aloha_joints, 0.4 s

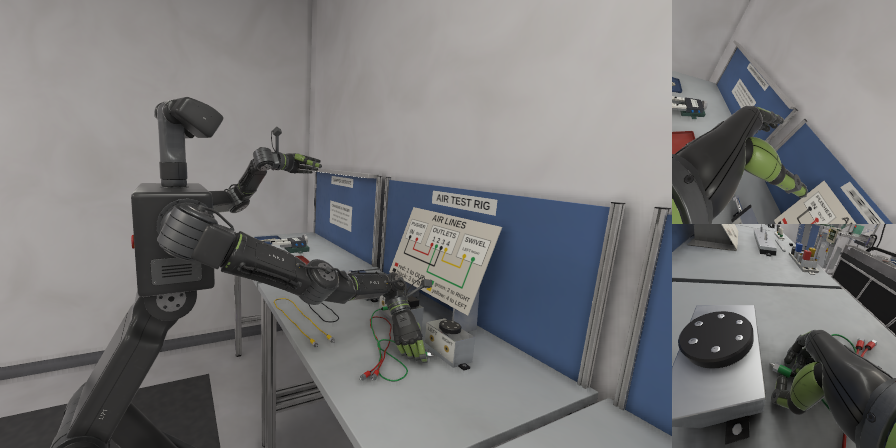R joints 62 6 -54 28 8 -95 150, 633 -310 -4, 37 -24 -90, -54 -84 0, 11, tips 18 29 106, 18 66 107, 6 44 74, -10 40 66, -22 39 59. L joints 82 50 -45 127 21 -100 136, 532 253 515, 93 -33 -18, -35 -93 -9, 96, tips 15 12 123, 21 -106 124, 4 -106 125, -13 -107 122, -28 -104 102. Torso joints 471. Base. Camera 5 -982 535, 44 88 -18, 90 -44 4
[1.434, 0.872, -0.782, 2.208, 0.365, -1.745, 2.369, 1.00, 0.015, 0.012, 0.123, 0.021, -0.106, 0.124, 0.004, -0.106, 0.125, -0.013, -0.107, 0.122, -0.028, -0.104, 0.102, 1.083, 0.104, -0.944, 0.480, 0.135, -1.653, 2.623, 0.11, 0.018, 0.029, 0.106, 0.018, 0.066, 0.107, 0.006, 0.044, 0.074, -0.010, 0.040, 0.066, -0.022, 0.039, 0.059, 0.471, 0.000, 0.000, 0.000]

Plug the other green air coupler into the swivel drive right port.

[1.434, 0.871, -0.782, 2.207, 0.364, -1.745, 2.368, 1.00, 0.015, 0.012, 0.123, 0.021, -0.106, 0.124, 0.004, -0.106, 0.125, -0.013, -0.107, 0.122, -0.028, -0.104, 0.102, 1.083, 0.101, -0.945, 0.470, 0.136, -1.648, 2.622, 0.02, 0.018, 0.034, 0.106, 0.019, 0.058, 0.108, 0.006, 0.044, 0.074, -0.010, 0.040, 0.066, -0.022, 0.039, 0.059, 0.471, 0.000, 0.000, 0.000]
